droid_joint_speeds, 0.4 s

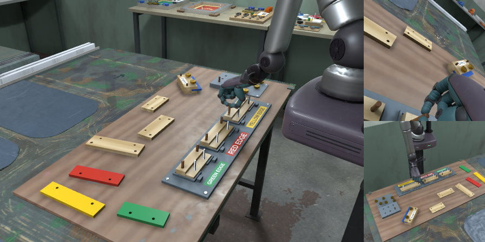R joints 36 50 10 128 -21 -36 -10, 439 -110 60, 7 0 -100, 100 -2 7, 0, tips 18 35 106, 19 54 108, 7 45 63, -10 43 56, -22 42 51. Torso joints 778. Base. Camera -96 808 602, 55 -67 -50, -77 -64 1

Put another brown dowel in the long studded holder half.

[-0.13, 0.06, -0.08, 0.05, 0.16, -0.24, -0.14, 1.00, 0.000, 0.000, 0.000, 0.000, 0.000, 0.000, 0.000, 0.000, 0.000, 0.000, 0.000, 0.000, 0.000, 0.000, 0.000, 0.000, 0.000, 0.000, 0.000]
